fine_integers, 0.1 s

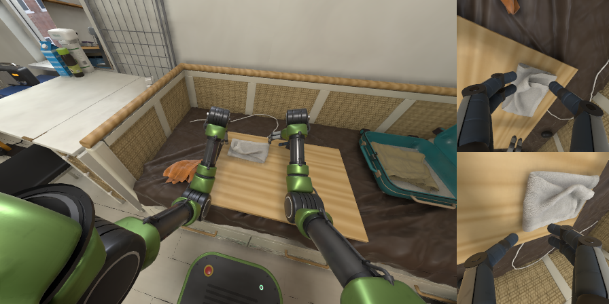R 753 -90 132, 29 44 -85, -16 90 41, 47, tips 0 -33 145, 12 32 147, -12 32 146. L 693 187 166, 21 -4 -98, 93 32 19, 52, tips 0 35 145, 12 -34 147, -12 -34 146. Base. Head 14 48. Camera 111 19 719, 65 16 -74, 24 -97 0
75269,-8956,13212,-1337,27423,6316,4739,0,-3271,14532,1152,3157,14670,-1151,3199,14645,69294,18712,16588,17163,23927,1368,5162,0,3492,14525,1152,-3367,14651,-1151,-3394,14629,0,0,0,2432,8364

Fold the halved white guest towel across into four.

75357,-12326,12129,-1091,27470,6769,4766,0,-3294,14534,1152,3178,14668,-1152,3224,14646,70233,14864,15008,17668,23150,1205,5212,0,3519,14528,1151,-3433,14655,-1152,-3430,14634,6,-15,1,2408,8366
